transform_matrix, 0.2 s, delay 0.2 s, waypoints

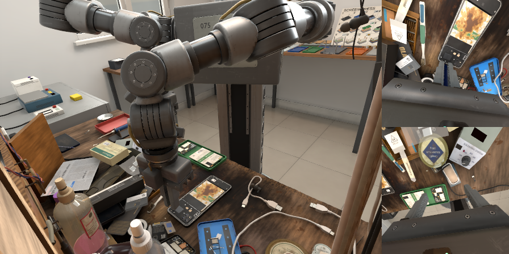R 370 -140 92, 0 0 -100, -41 -91 0, 88. L 600 -8 44, 0 0 -100, 22 98 0, 8. Base. Camera 912 215 425, -80 -39 -47, -38 92 -11
right matrix: 0.913 -0.407 0.001 0.370 -0.407 -0.913 0.001 -0.140 0.000 -0.001 -1.000 0.092; gripper: 0.088
left matrix: -0.976 0.217 -0.004 0.600 0.217 0.976 0.001 -0.008 0.004 0.000 -1.000 0.044; gripper: 0.008
base: 0.000 0.000 0.000

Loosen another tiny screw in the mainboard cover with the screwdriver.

right matrix: 0.919 -0.395 -0.001 0.371 -0.395 -0.919 0.002 -0.139 -0.002 -0.001 -1.000 0.092
left matrix: -0.669 0.743 -0.006 0.601 0.743 0.669 0.003 -0.008 0.006 -0.002 -1.000 0.044; gripper: 0.000
base: 0.000 0.000 0.001
